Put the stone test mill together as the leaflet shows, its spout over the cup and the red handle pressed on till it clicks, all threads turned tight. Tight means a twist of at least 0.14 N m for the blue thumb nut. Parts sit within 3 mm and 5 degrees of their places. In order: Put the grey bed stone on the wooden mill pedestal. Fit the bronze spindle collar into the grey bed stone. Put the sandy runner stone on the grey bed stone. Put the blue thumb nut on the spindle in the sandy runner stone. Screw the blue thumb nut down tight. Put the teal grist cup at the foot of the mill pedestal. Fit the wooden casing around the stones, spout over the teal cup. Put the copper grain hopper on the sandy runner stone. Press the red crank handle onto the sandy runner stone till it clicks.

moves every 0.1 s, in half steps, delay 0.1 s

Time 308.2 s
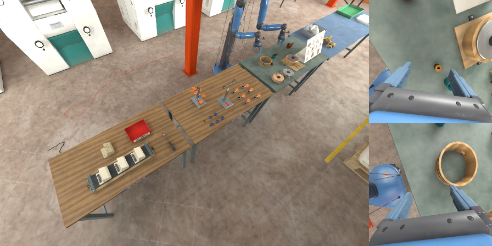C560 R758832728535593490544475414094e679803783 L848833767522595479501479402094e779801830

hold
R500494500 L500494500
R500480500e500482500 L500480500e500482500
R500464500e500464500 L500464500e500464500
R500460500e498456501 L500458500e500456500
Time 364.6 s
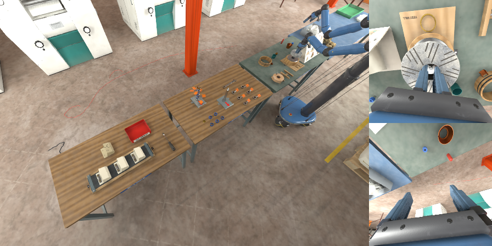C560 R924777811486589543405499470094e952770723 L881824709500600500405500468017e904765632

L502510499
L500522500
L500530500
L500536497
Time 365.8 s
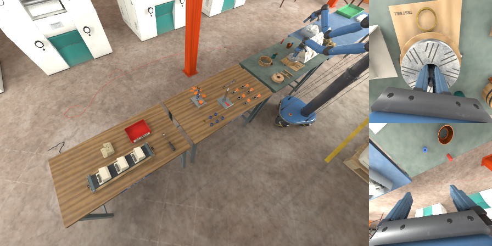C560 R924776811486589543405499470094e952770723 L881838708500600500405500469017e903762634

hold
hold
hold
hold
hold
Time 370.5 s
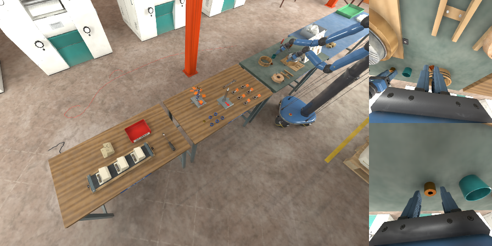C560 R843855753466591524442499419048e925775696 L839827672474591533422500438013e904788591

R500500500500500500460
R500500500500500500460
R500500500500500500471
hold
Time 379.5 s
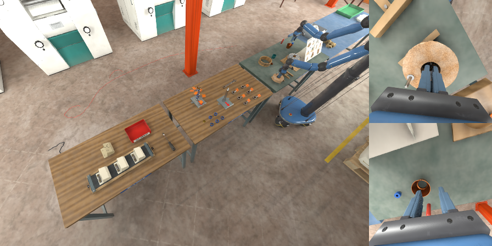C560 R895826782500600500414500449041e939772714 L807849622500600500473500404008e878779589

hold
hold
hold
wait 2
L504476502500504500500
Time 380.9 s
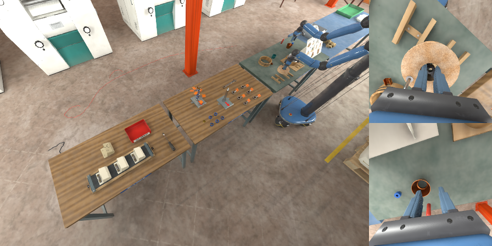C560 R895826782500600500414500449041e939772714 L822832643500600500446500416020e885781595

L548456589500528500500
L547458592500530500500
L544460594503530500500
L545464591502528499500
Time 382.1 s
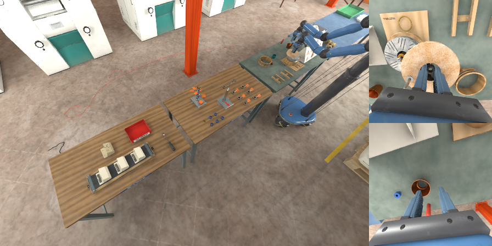C560 R895827782500600500414500449041e939772714 L860813698500600500405500468020e894766626

L590484545501528502500
L578498535500526500500
L558514525500520500500
L531532512502512499500
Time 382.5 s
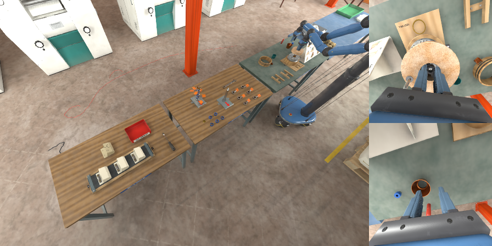C560 R895826782500600500414500449041e939772714 L879813707500600499401500488020e902764632

L512538503502508499500
L502522496
L499502496
hold
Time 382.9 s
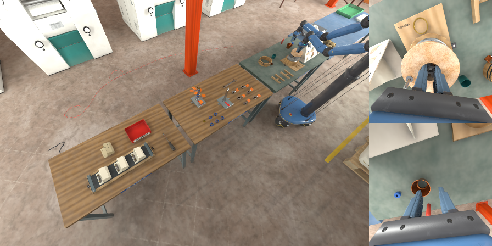C560 R895827782500600500414500449041e939772714 L881820709500600500400500493020e904765632

hold
L502490499
hold
hold
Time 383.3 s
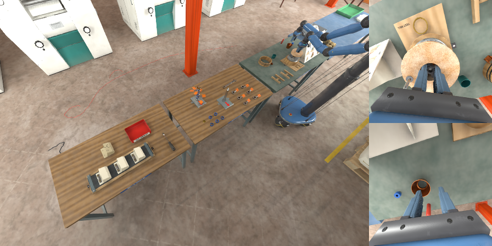C560 R895826782500600500414500449041e939772714 L881820709500600500400500493020e904765632

hold
hold
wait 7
L500496497
L502500496498498501500
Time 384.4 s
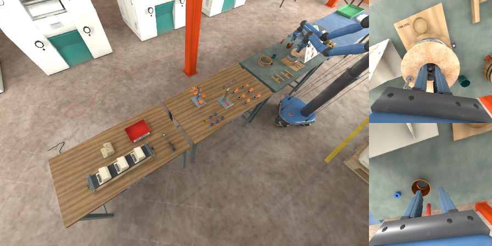C560 R895827782500600500414500449041e939772714 L881820709500600500400500493020e904765632

L502506496
L502510499
L500520497
L502526499
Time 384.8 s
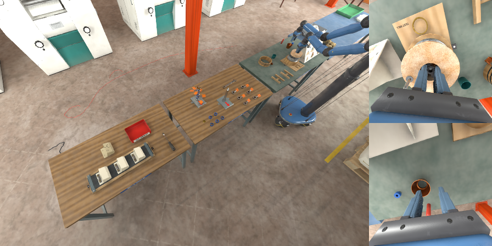C560 R895827782500600500414500449041e939772714 L881823708500600499400500492020e904765632

L502524499
L502512499
L500500497
hold
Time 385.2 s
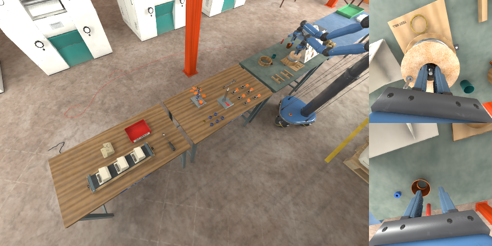C560 R895826782500600500414500449041e939772714 L881829708500600499400500492020e904764632

hold
hold
hold
L500498497500500500493
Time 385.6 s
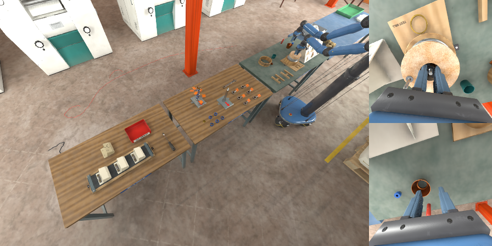C560 R895827782500600500414500449041e939772714 L881829708500600500400500492020e904764632

hold
hold
L500498497500500500504
hold
L502500499
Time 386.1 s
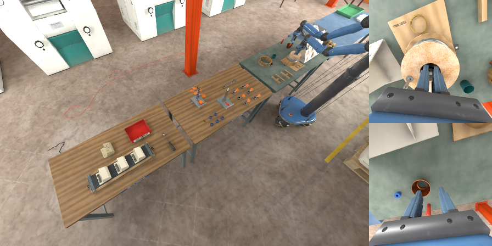C560 R895826782500600500414500449041e939772714 L881829708500600500400500492013e904764632

hold
hold
hold
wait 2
L500476497
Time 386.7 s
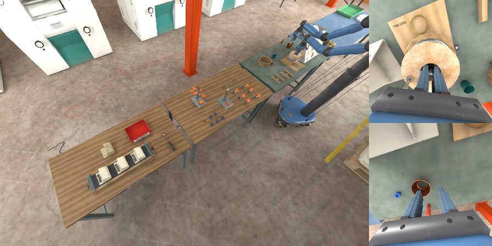C560 R895826782500600500414500449041e939772714 L881829708500600500400500492014e904764632

L498454497
L485454489503496500500
L467464479507490500500
L441476464511484502500
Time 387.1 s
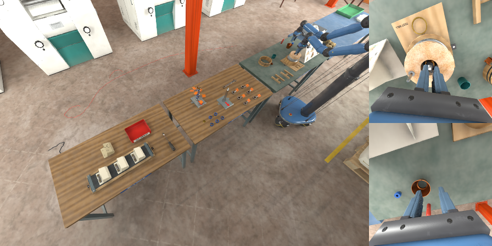C560 R895826782500600500414500449041e939772714 L880822707499600501400500491014e904766630

L419484450514478502500
L409494443515478504500
L406500443515478504500
L409508443515478504500
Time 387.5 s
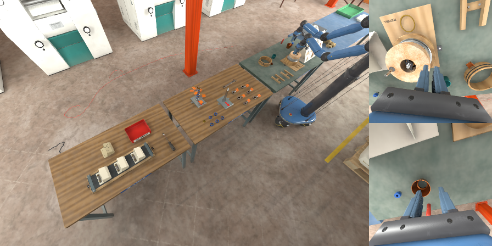C560 R895826782500600500414500449041e939772714 L864818697497599511403500477014e899773620

L410514445515478507500
L411522446515478507500
L409526447515476507500
L408524446513476508500
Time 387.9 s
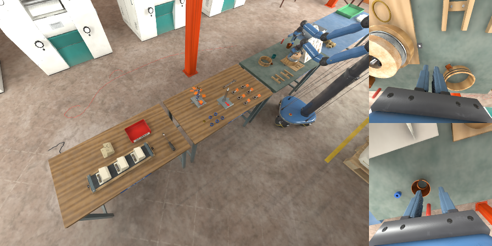C560 R895826782500600500414500449041e939772714 L843821685491597521408500460014e894779608

L410524445514478509500
L409524443514478509500
L409520443513478511500
L409516443513478511500
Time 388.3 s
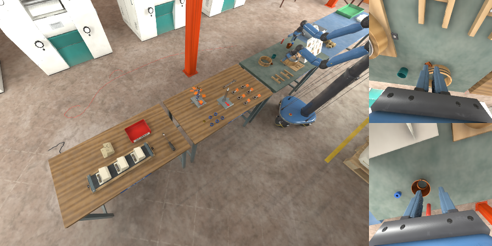C560 R895826782500600500414500449041e939772714 L823827673481594529417500445014e891781600

L410516442513478511500
L419512448510480510500
L436510460508484507500
L463506477
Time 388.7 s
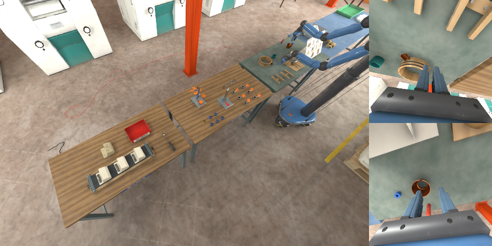C560 R895826782500600500414500449041e939772714 L803831661469589534427500432014e886782594

L490502493501498502500
hold
hold
hold
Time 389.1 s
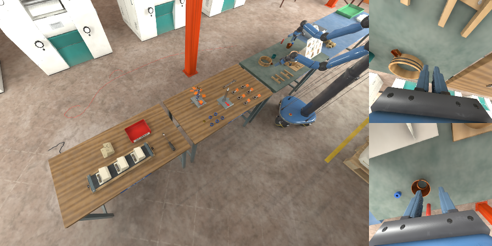C560 R895826782500600500414500449041e939772714 L798832658466588534429500429014e885781593

hold
L501498502
hold
hold
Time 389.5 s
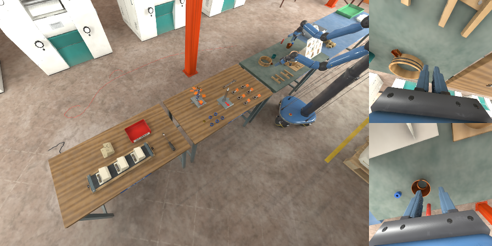C560 R895826782500600500414500449041e939772714 L799831658466588534429500429014e885781593

hold
B500497500
B497491500
B494482501
L504498502 B491473501
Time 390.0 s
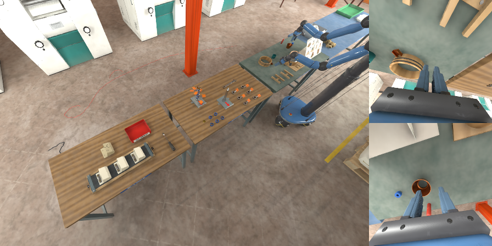C560 R896826783500600501414500449041e940772716 L799832659466588534429501429014e886781595

B489465500
B487460500
B486458500
B486458501
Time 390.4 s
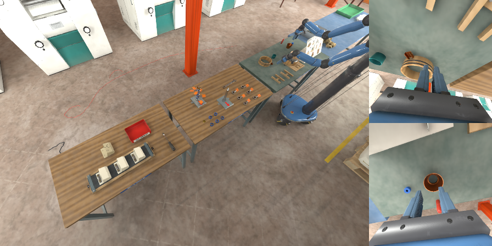C560 R907826794500600501414500449041e950772726 L810831669466588534429500429014e896781605

B487459501
B488463501
B490469500
B493477500
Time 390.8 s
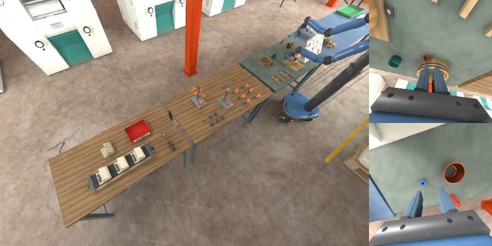C560 R920826808500600500414500449041e963772740 L824831683466588534429500429014e910781619

B495485500
hold
hold
hold
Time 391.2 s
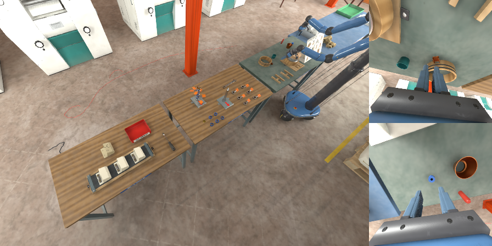C560 R926827814500600500414500449041e969772746 L829831689466588534429500429014e915781624

hold
hold
hold
hold
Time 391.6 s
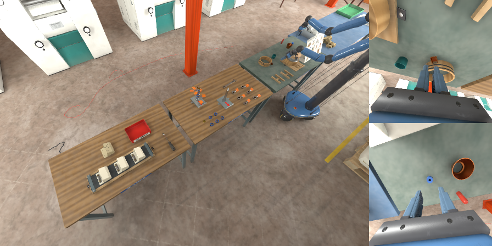C560 R924826812500600501414500449041e968772745 L828832687466588534430501429014e915781624

hold
hold
hold
R498522497500500500505
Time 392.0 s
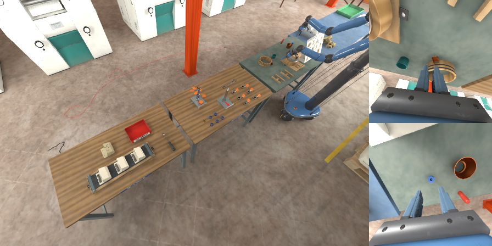C560 R925826813500600500414500449041e968772745 L829831689466588534429500429014e915781624

R500550497
R502572499
R500580500
R499574498
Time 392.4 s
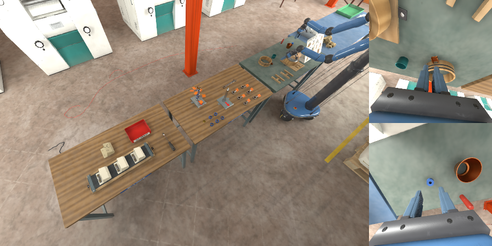C560 R925836812500600500414500449041e968772745 L828831688466588534429500429014e915781624

R500556497500502500500
R500528497
hold
R500498500
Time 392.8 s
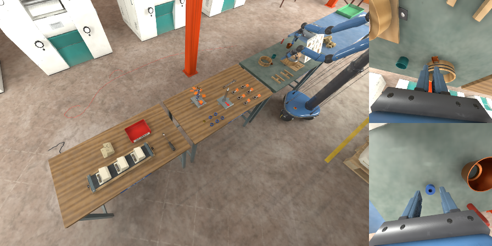C560 R925849812500600500414500450046e967769747 L828831688466588534429500429014e915781624

hold
R500504500
R500520503
R501534504500498500500
